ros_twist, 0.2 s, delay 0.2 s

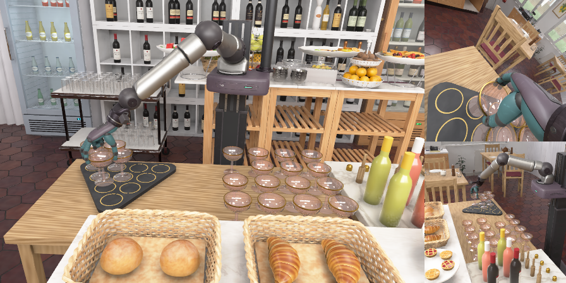R 612 -388 136, 0 0 -100, 46 -89 0, 75, tips 15 1 124, 24 92 125, 6 92 125, -10 43 56, -22 42 51. Base. Camera 1530 150 639, -91 -14 -39, -17 98 4

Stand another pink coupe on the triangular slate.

twist: {linear: {x: -0.004, y: 0.004, z: 0.002}, angular: {x: 0.00, y: 0.00, z: 0.00}}
gripper: {position: 0.061}
thumb: {thumb_x: 0.000, thumb_y: 0.000, thumb_z: 0.000}
index: {index_x: 0.000, index_y: 0.000, index_z: 0.000}
middle: {middle_x: 0.000, middle_y: 0.000, middle_z: 0.000}
ring: {ring_x: 0.000, ring_y: 0.000, ring_z: 0.000}
little: {little_x: 0.000, little_y: 0.000, little_z: 0.000}
cmd_vel: {linear: {x: 0.000, y: 0.000}, angular: {z: 0.00}}
